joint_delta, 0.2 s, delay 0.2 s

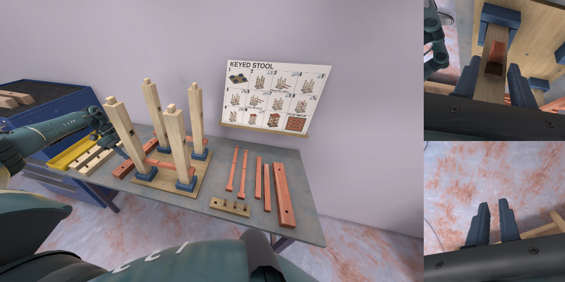R joints 75 122 -59 136 109 -97 -58, 199 -429 352, 0 -1 -100, 97 -24 0, 14. L joints 66 68 -77 55 -66 85 73, 454 503 167, -1 -45 -89, 100 0 -1, 37. Torso joints 395. Base. Head 15 41. Camera 111 22 632, 73 20 -65, 26 -97 0

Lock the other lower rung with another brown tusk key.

L492598518577523463524507 B500500500 E500500
